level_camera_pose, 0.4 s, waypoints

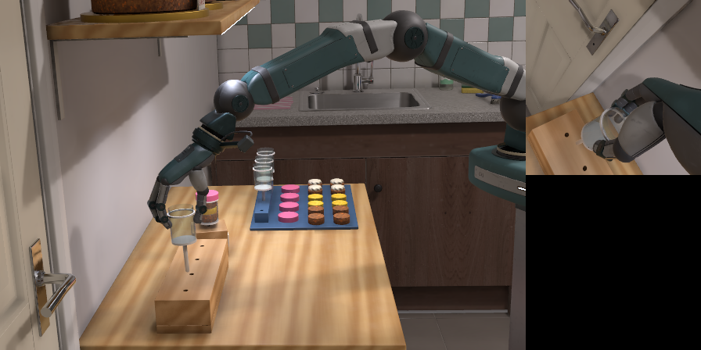R -163 446 1354, 0 100 0, -94 0 -33, 41, tips 15 19 124, 21 75 125, 4 76 125. Base. Camera 643, -1 26 96, 100 3 0
R459611589500600500406500467041t500500500i500500500m500500500 B500500500

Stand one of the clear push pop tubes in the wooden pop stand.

R458616583500600500407500464026t501507499i500496499m500498500
